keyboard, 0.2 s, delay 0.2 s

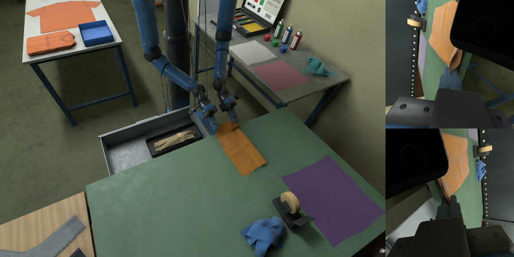R 135 819 662, 40 44 -80, 14 -90 -42, 6. L 243 819 715, 37 44 -82, -23 90 37, 3. Base. Camera 1007, 1 78 63, 100 -2 0

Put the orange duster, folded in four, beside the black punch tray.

R> d2 r16 s4 i2 j1 x1 L> d2 r16 s4 i2 j1 z2
